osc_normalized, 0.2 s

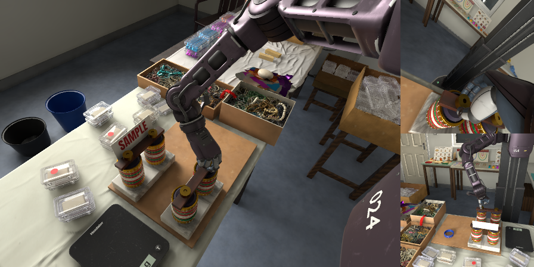R 341 -250 174, -1 0 -100, -94 34 0, 20, tips 12 22 104, 20 55 105, 5 54 105, -9 34 53, -17 32 48. Base. Camera 222 107 693, 26 -63 -73, -89 -46 8

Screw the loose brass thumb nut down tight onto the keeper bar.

[0.000, 0.003, 0.000, -0.005, -0.002, -0.661, 0.87, 0.000, 0.000, 0.000, -0.001, -0.006, 0.000, 0.000, 0.000, 0.000, 0.000, 0.000, -0.008, 0.002, 0.000, -0.009, 0.000, 0.000, 0.000]
